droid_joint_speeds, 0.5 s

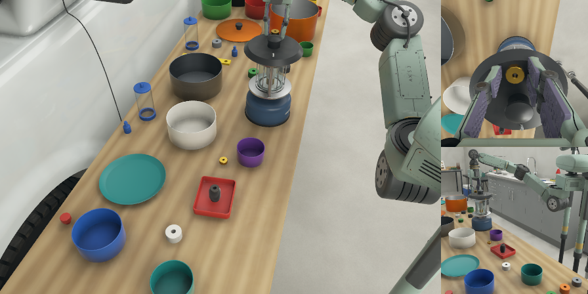R joints 53 117 -85 59 -68 108 68, 784 -200 277, 0 1 -100, -84 -54 0, 36. Torso joints 615. Base. Camera 108 636 847, 52 -47 -71, -68 -74 -1

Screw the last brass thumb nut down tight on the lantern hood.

[-0.07, 0.02, 0.08, -0.13, -0.07, 0.12, -0.94, 0.70, 0.000, 0.000, 0.000, 0.000]
